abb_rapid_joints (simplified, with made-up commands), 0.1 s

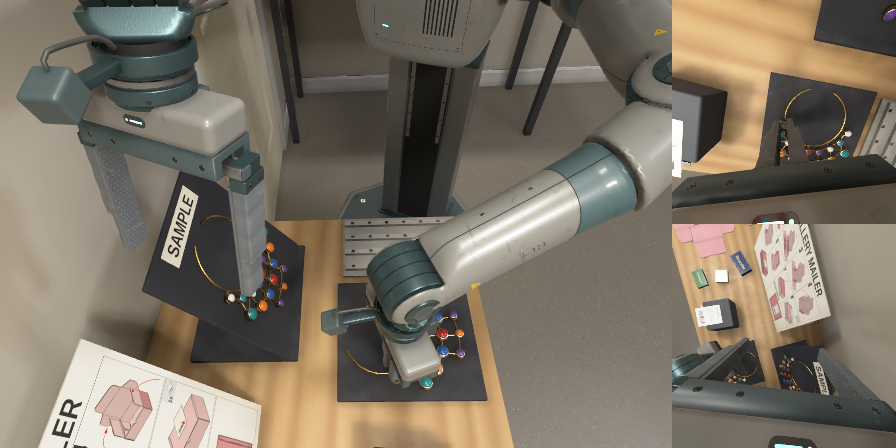R joints 102 0 -67 42 71 -103 38, 809 -30 352, 25 0 -97, 0 -100 0, 128. L joints 97 23 -115 73 104 -71 -1, 721 167 35, -1 0 -100, -74 -67 1, 11. Torso joints 708. Base. Camera 961 211 697, -55 -28 -79, -40 91 -5
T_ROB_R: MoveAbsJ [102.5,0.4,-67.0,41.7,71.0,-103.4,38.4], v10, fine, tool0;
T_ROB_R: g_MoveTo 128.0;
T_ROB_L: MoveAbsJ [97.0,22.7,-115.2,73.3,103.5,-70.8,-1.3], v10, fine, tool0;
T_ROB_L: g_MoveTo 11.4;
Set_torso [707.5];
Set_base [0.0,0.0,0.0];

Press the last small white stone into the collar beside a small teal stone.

T_ROB_R: MoveAbsJ [102.4,0.5,-67.0,41.8,71.0,-103.4,38.5], v10, fine, tool0;
T_ROB_L: MoveAbsJ [96.6,22.6,-115.4,71.5,103.4,-70.6,-2.8], v80, fine, tool0;
T_ROB_L: g_MoveTo 0.4;
Set_base [-0.1,-0.2,0.0];
